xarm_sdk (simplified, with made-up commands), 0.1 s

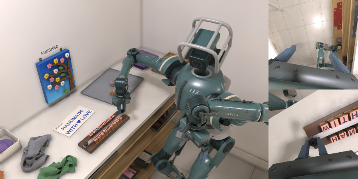R 344 -310 855, 1 0 -100, 98 21 1, 25. L 369 348 1164, 0 0 -100, 0 -100 0, 110. Base. Camera 866 832 1927, -38 -71 -59, -88 48 -1
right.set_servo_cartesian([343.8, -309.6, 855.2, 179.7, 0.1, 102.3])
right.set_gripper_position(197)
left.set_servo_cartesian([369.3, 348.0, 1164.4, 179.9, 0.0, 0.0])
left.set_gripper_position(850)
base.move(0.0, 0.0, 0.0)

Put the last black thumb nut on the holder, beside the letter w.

right.set_servo_cartesian([343.8, -309.6, 851.2, 179.7, 0.1, 102.2])
right.set_gripper_position(105)
left.set_servo_cartesian([369.2, 347.9, 1164.4, 179.9, 0.0, 0.0])
base.move(-0.2, 0.0, 0.0)
